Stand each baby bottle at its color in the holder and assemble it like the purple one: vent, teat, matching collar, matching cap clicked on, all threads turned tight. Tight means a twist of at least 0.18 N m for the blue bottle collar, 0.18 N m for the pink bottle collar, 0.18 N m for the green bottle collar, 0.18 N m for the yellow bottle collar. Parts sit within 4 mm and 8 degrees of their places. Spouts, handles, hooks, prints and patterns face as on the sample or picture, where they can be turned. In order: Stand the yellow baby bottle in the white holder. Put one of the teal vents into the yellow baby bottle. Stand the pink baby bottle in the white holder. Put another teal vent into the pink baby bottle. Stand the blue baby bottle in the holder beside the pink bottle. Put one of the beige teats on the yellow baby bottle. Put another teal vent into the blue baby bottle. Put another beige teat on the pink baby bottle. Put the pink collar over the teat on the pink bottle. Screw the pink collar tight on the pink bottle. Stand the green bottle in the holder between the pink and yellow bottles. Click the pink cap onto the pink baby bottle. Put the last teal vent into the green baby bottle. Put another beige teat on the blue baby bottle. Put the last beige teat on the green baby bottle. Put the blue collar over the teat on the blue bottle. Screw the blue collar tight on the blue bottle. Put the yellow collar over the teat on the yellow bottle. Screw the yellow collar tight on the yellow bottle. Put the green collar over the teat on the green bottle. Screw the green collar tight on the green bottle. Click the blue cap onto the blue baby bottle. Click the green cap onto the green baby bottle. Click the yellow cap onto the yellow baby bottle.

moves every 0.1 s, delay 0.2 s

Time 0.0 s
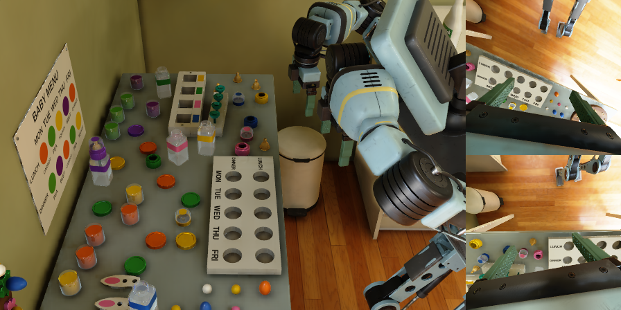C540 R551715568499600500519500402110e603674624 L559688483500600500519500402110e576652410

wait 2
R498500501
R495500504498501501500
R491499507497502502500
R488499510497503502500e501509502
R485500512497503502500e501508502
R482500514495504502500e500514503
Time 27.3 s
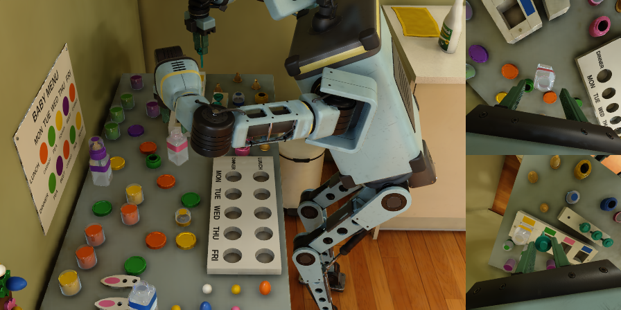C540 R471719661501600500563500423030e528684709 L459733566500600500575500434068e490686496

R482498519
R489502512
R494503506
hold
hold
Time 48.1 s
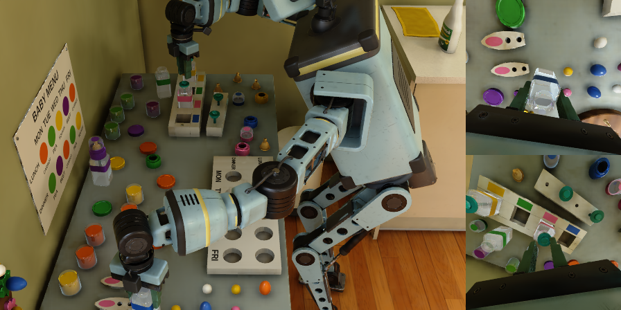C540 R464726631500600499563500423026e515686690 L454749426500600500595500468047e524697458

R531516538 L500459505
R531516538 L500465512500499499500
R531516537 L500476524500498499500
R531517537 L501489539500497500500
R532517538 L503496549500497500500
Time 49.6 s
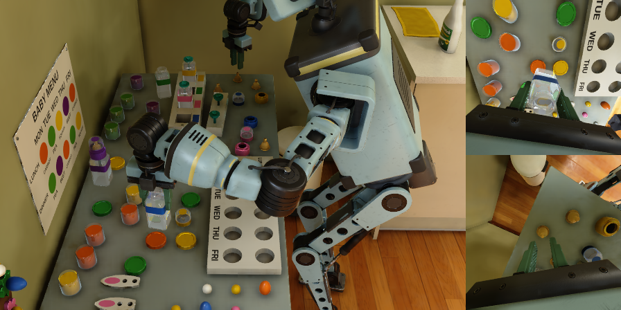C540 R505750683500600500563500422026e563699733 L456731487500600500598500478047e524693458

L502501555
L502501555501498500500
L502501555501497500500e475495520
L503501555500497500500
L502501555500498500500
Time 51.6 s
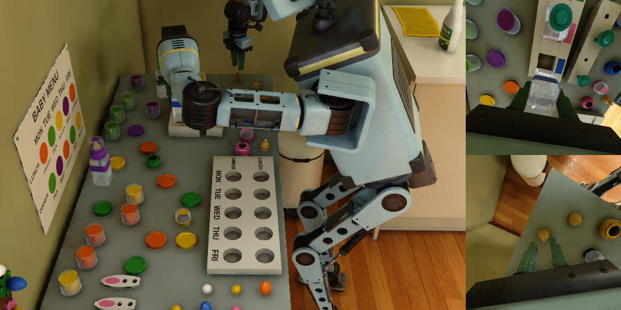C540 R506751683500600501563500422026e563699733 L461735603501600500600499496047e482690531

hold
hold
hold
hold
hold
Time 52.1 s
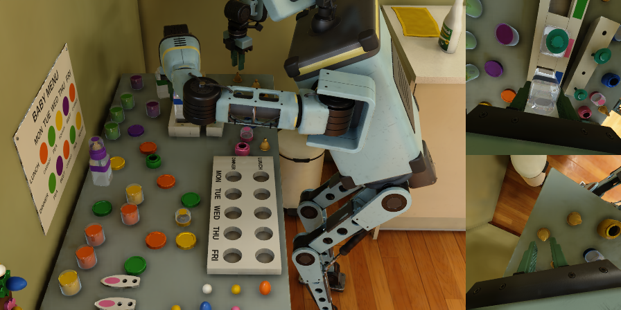C540 R506751683500600501563500422026e563699733 L461736608500600500600500498047e482690533

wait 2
L501505500
L501512500
R499504500 L501518500
R499509500499500500500 L500521500
R499515500 L500519500
R499517500 L501514500
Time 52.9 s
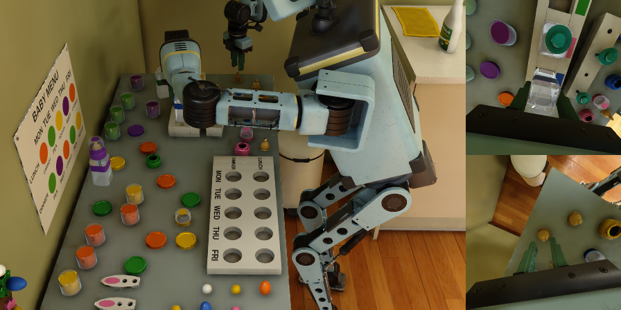C540 R505753683500600500563500422026e564700733 L461743608500600500600500498047e482694533

R500514499500500501500 L501510500
R500509499 L500508500
R500504500
hold
hold
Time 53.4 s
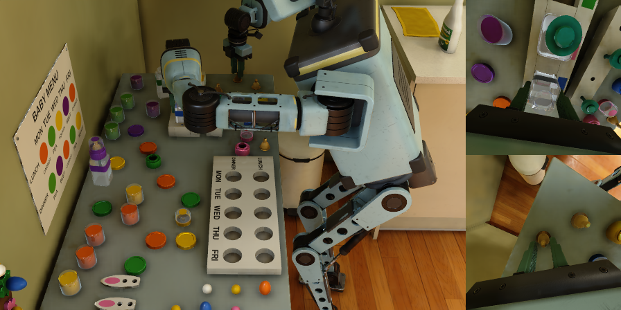C540 R505759683500600500563500422026e564702733 L461748608500600500600500498047e482696533

R500500500500500500474
hold
hold
hold
hold
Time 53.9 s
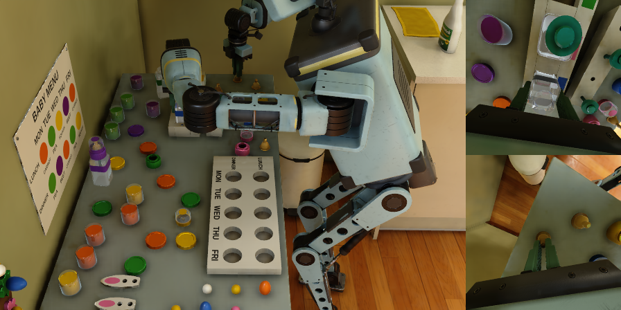C540 R505759683500600500563500422009e564702733 L461748608500600500600500498047e482696533

hold
L500500500
hold
hold
hold
L500500500500500500521
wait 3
R500497500 L500498500
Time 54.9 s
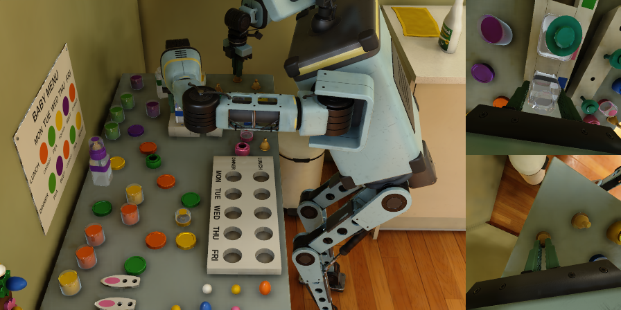C540 R505759683500600500563500422009e564702733 L461748608500600500600500498067e482696533

R500490500 L500492500
R499480500 L500483500500501500500
R499467500 L500470500500503500500
R496458499 L502463499500507500477
R488459497 L506465498500511500500
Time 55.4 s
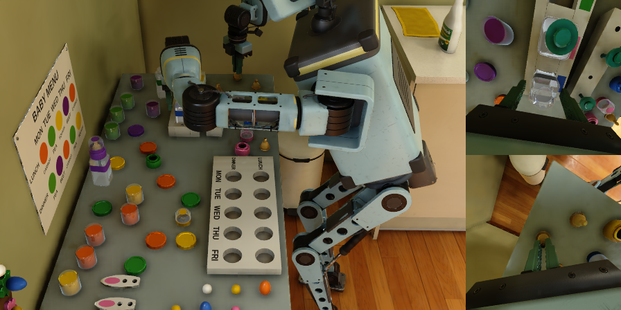C540 R505753683499600500563500422009e564700733 L461743608500600500600500496068e482693533

R478465494500500499500 L513475497500515500500
R466472490e465488485 L522489495499516499500
R457477488e460487480 L531502492499516499500
R453480488e460487477 L538511490500516500500
R453481487 L539516491500516500500
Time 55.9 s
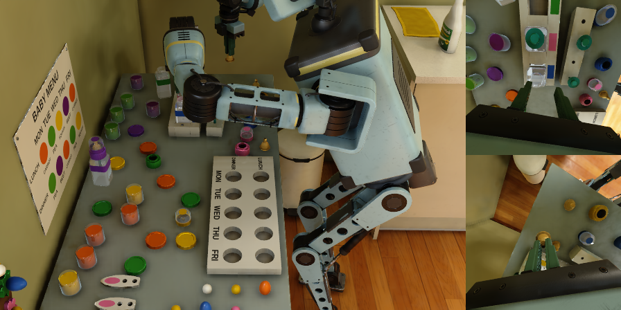C540 R494733680501600499563499422009e549693727 L469730606501600499596499473045e482688530

R455483487 L533519492500516499500
R457485489501500501500 L524516494500514499500
R462491491 L515513496500509500500
R471497492 L509509499500504500500
R481503495 L504504500
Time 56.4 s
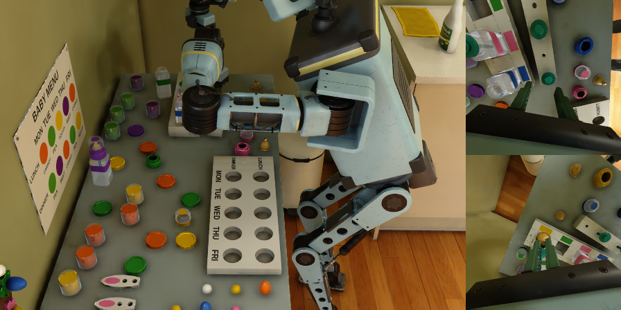C540 R470724673501600500563499422009e531688712 L486738602500600499585499447045e482693525

R489504498
R495503500
R499501500
hold
hold
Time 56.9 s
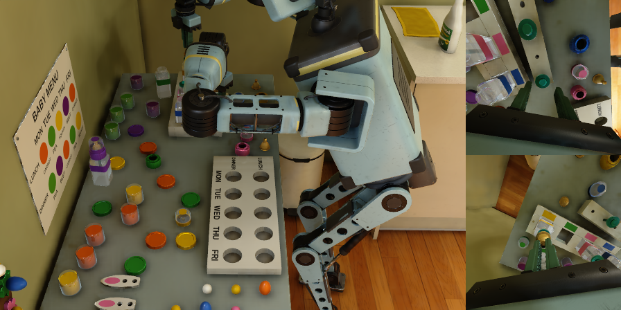C540 R462725671500600500563500422009e527688708 L487740601500600499584500445045e482694525

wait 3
R500504500 L500504501
R499508499 L499509503
R499509499 L499514503
R500508500 L499516502
R500505500 L500513500501500500500
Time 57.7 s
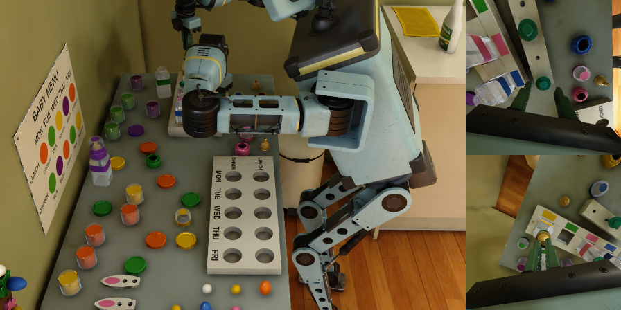C540 R462727670500600500563500422009e527689708 L487743602500600499584499445045e482696526

L501508500
L500504500
L500502500
hold
L500500500500500500475
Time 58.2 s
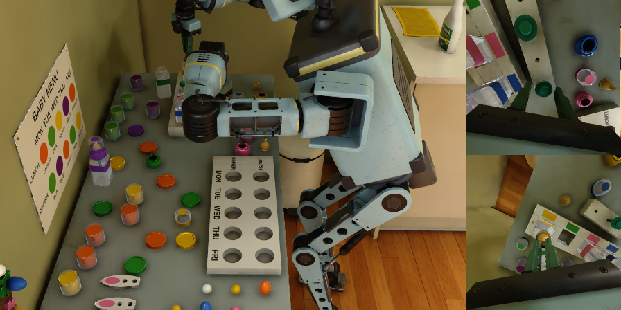C540 R462728670500600500563500422009e527690709 L487748603500600500584500445045e482698525

hold
hold
hold
hold
hold
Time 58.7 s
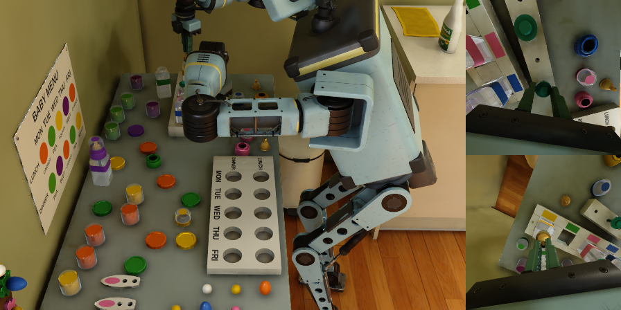C540 R462728670500600500563500422009e527690709 L487748603500600500584500445030e482698525

R500500500500500500517
hold
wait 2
R500496500 L500496500
R501488500 L500488500
R503480500e502487500 L499475500
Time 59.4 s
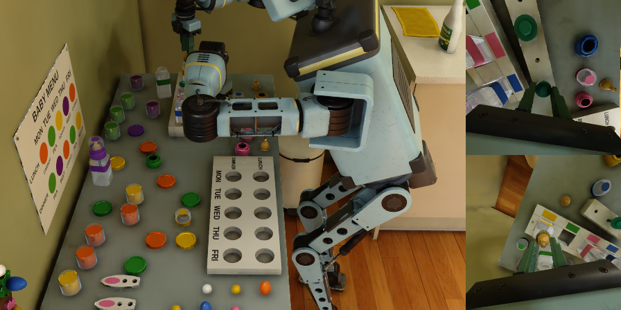C540 R462728671500600500563500422026e527690709 L487747603500600500584500445030e482698525

R507476500e503484501 L497462501
R516482500e510483508 L491456502
R528497501e519491518 L480457504
R538512501e525503525 L469462506e503474509
R545521500 L462468508e504471512
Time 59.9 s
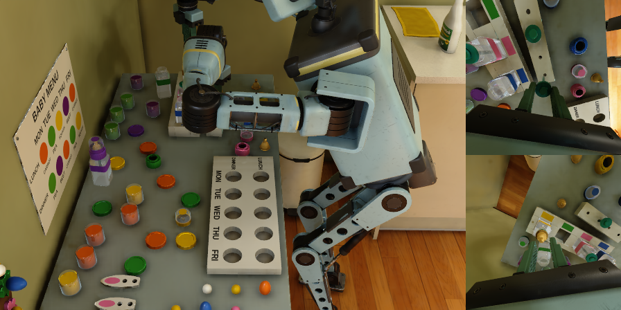C540 R467719670500600500563500422026e531683712 L484730603500600500584500445030e482687527

R548526500 L461476509e504478515
R549526500 L464485508500500501500e503488515
R550527501 L472496505
R549526501 L481502503
R548525500 L489503502
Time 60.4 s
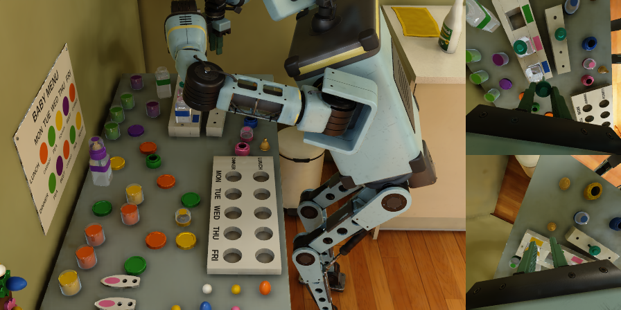C540 R492731671500600500563501422026e547690726 L465717607501600500584499445030e484678534

R548525499
R543525500e530507512
R535523500e525507509
R525519500e518510506
R515515500
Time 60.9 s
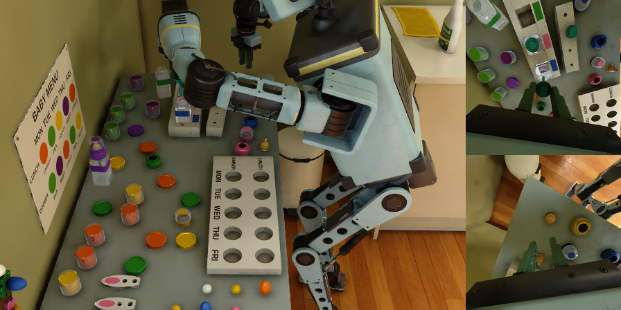C540 R516745671499600501563501422026e564695733 L461717608500600500584500445030e484678535

R507509500
hold
R501501500
hold
hold
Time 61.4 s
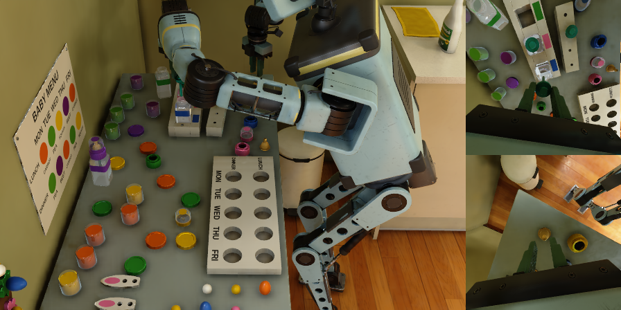C540 R523751671500600500563500422026e567698734 L461718608500600500584500445030e484679535

hold
L500506500
L501512500
L500519499
L500523500
R499504499 L500525500
R499509499 L500523500
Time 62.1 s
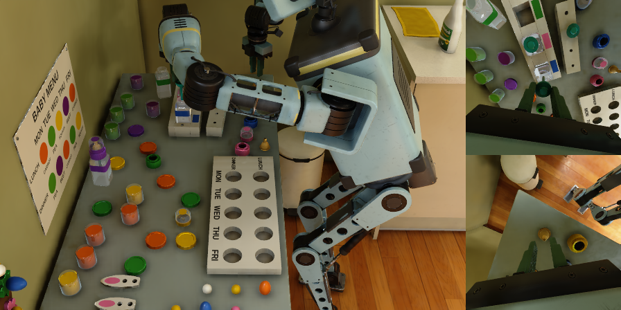C540 R523751671500600500563500422026e567698734 L461724608500600500584500445030e483683534

R499515499499500500500 L500520499
R499517499 L500515500
R500514499 L500511500
R501509500 L501508500
L500505500
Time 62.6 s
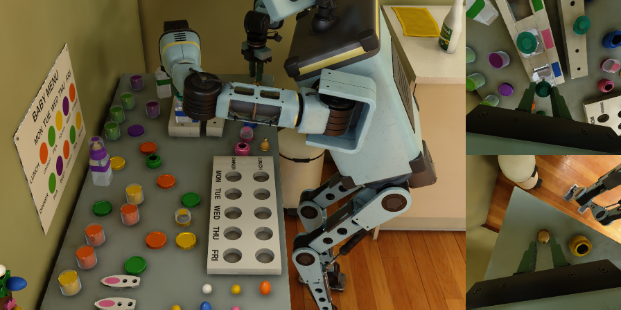C540 R522757671500600500563500422026e566701734 L461734608500600500584500445030e482688533

R500501500
hold
R499500500500500500474
hold
R500500500
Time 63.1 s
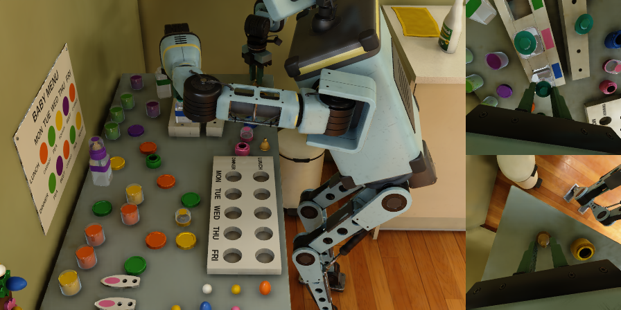C540 R522759671500600500563500422026e566701734 L461736608500600500584500445030e482688533

hold
hold
hold
L500500500
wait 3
L500500500500500500515
hold
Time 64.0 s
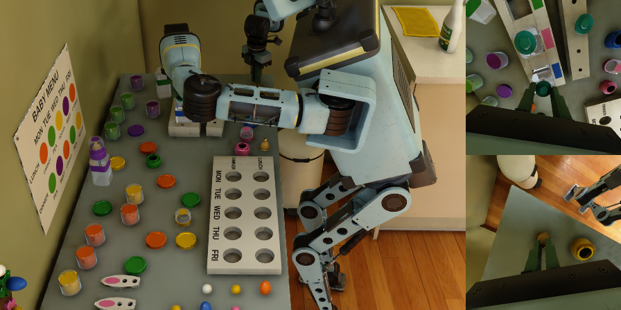C540 R522759671500600500563500422009e566701734 L461736608500600500584500445030e482688533

hold
hold
R500497500 L500497500
R500489500 L500491500
R499478500 L502483499500500500517
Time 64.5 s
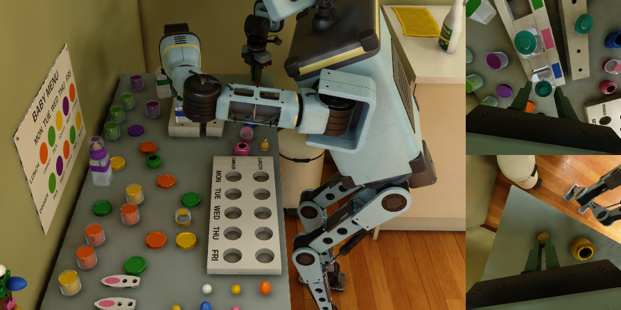C540 R522758671500600500563500422009e566701734 L461735608500600500584500445045e482688533

R499464499 L506477496
R495457497 L512479492
R488462491 L522491485
R478471484 L531504479
R466479477e457486481 L537513475
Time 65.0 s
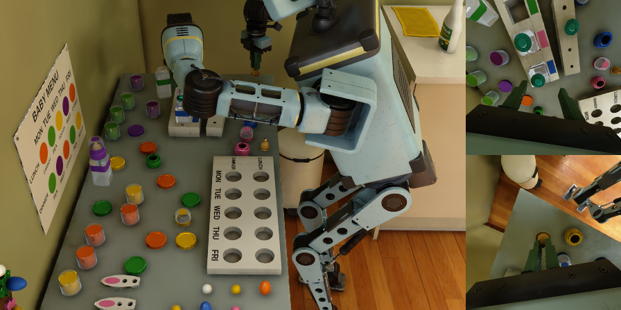C540 R520741669500600499563500422009e562695733 L467726604500600500584500445062e483684529

R458485472 L540517473
R455488470 L542519472
R455488470 L543519472
R456488470 L543519472e505506475
R456488469501500501500 L542519473
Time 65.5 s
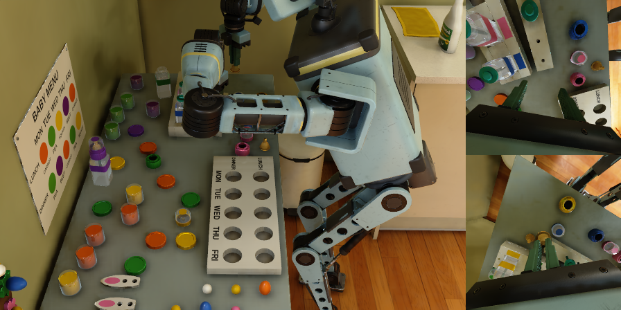C540 R498732654501600499563499422009e538690719 L488735590499600500584501445062e484688513

R455489469 L540520474
R455489470 L535522477
R456489471e472490459 L524525484
R459490473e476489459 L514525491
R465494477 L507520496
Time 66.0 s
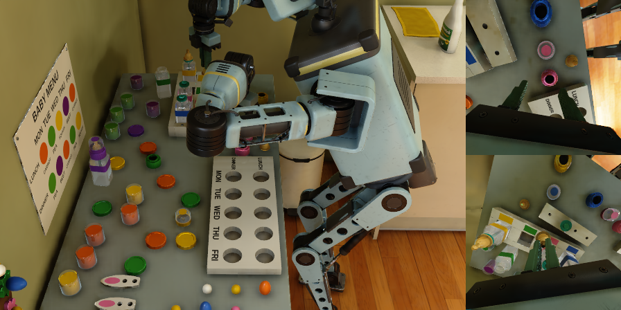C540 R475725637501600500563499422009e520685698 L507747577499600500584500445062e486694503

R472498482 L502513499
R481504488 L501507500
R489504493
hold
hold
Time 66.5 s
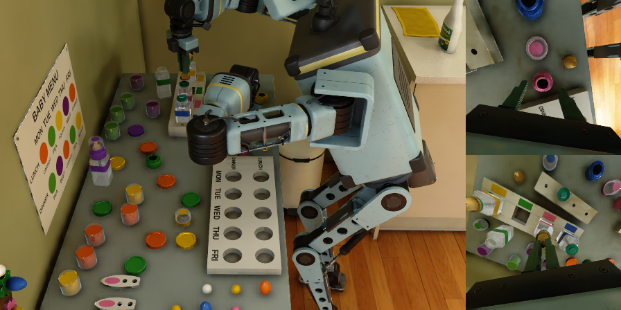C540 R462724628500600500563500422009e513684684 L509754576500600500584500446062e487697502

R500500501
hold
hold
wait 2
R500504499 L499505500
R500509499 L498512500
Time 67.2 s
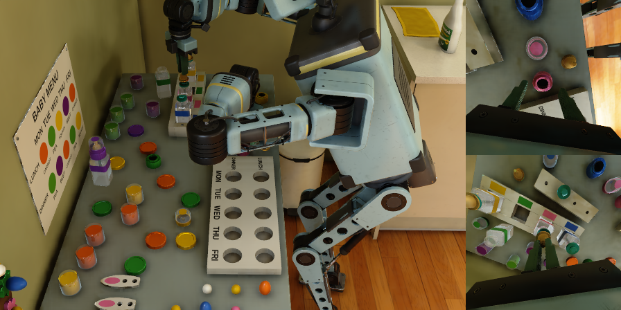C540 R461724628500600500563500422009e513684684 L509753576500600500584500445062e487697502

R500511499 L498519500
R500509500 L499522500
L500518500
R500501500 L500511500
L500505500
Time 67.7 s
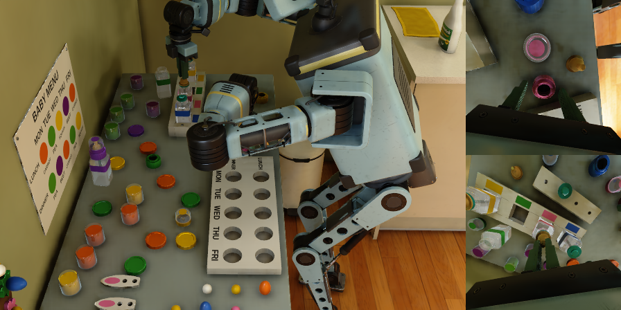C540 R461728628500600500563500422009e513686684 L508762576500600500584500445062e487703502

hold
hold
L500500500500500500472
hold
hold
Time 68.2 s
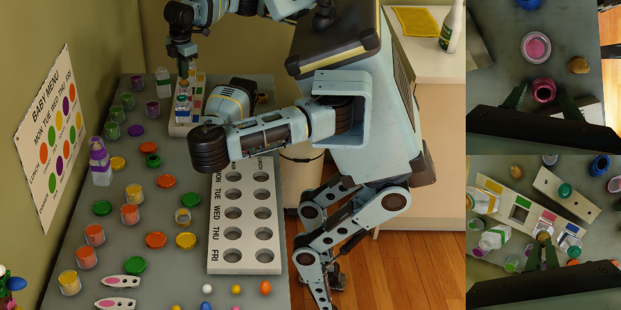C540 R461728628500600500563500422009e513686684 L508764576500600500584500445057e487704502

hold
hold
hold
R500501500500500500517
hold
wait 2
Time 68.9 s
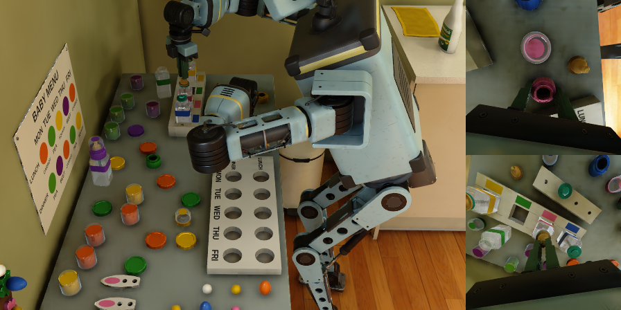C540 R461729628500600500563500422019e513686684 L508764576500600500584500445045e487704502

R500496500 L500496500
R500489501 L500488500
R500480503 L500476501e498484502
R500473507e503484500 L499462501500499500500e498474502
R500475517501500500540 L495457505499496500500e498471506
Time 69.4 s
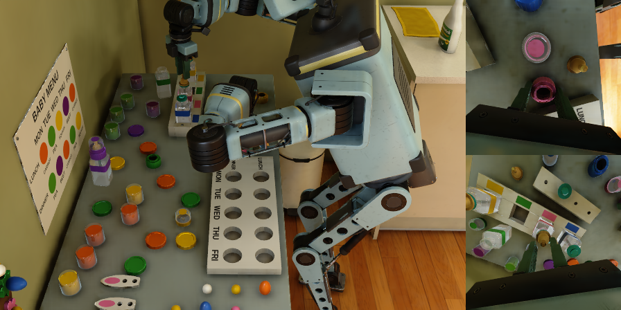C540 R461725628500600500563500422026e513684684 L508760576500600500584500445045e487701502

R500483530500500500540 L489460512499492500500
R500493541500500500540 L481469522500490499500
R500499548500500499528 L472477532500489499500
R500500550 L467480537500489500500
R501500552 L466482538500489501500
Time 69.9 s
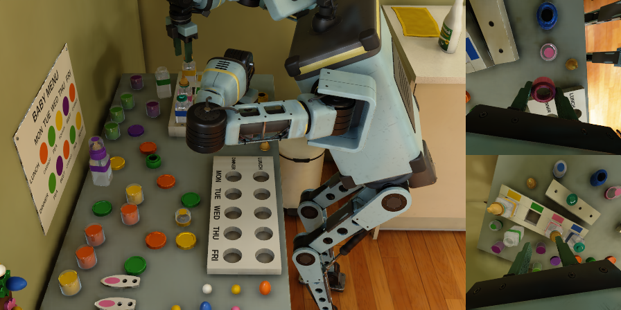C540 R461716643500600500563500422062e518681694 L502740583501600500590499456045e485689510

R501500551 L466483538500489501500
R500500551e518501524 L466483538500489501500
R500501551e517499521 L466483539501489501500e500487536
R501500549 L466483538501489501500
R501501544 L465482538500489501500
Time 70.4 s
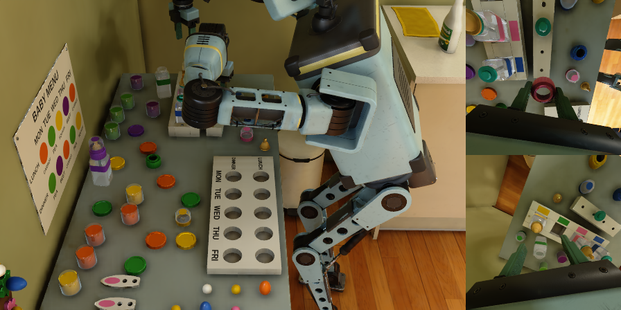C540 R461716671500600500563500422068e527682707 L484730604501600499597499476045e483684529

R500505536 L466483538500489501500
R500507527 L469486535500489501500
R500507517 L473492529500489501500
R500505508 L479497522500490501500
R500502503 L486501514500494501500
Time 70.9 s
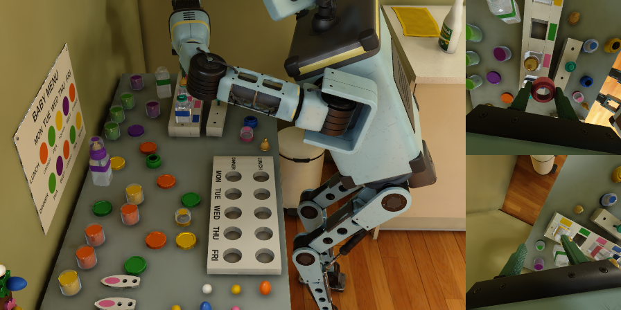C540 R461719691500600500563500422068e532684713 L467722624501600499600499496045e486679552

L492503507500497501500
R500500499 L496503503
hold
L500500500
hold
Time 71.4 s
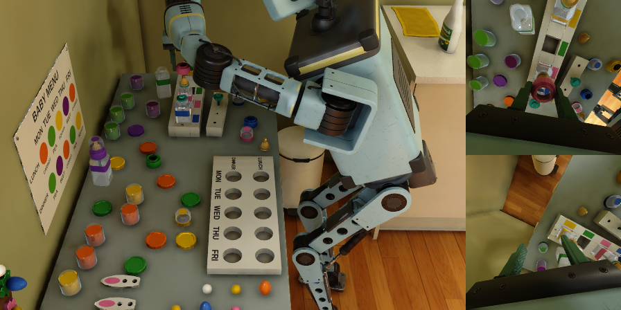C540 R461719692500600500563500422068e532685714 L461722629500600499600500505045e488680558

hold
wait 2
L500506499
L500514499
L500521499
L500524500
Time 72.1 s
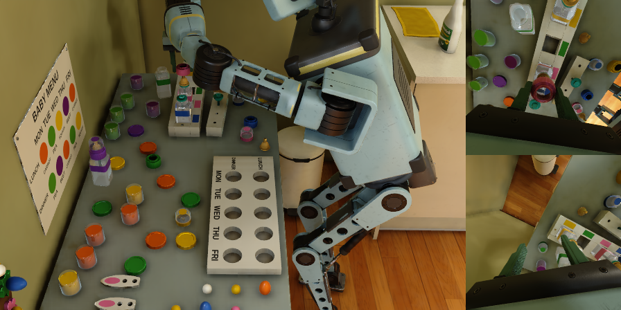C540 R461719692500600500563500422068e532685714 L461725629500600499600500505045e488681557

L500522500
L500517500
L500512500
L500509500
hold
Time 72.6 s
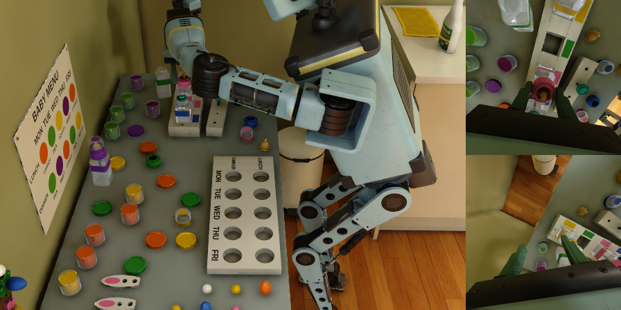C540 R461719692500600500563500422068e532685714 L461735629500600500600500505045e487686556

hold
hold
L500502500500514500500
L500503500500529500500
L500503500500542499500
L500503500500551499500
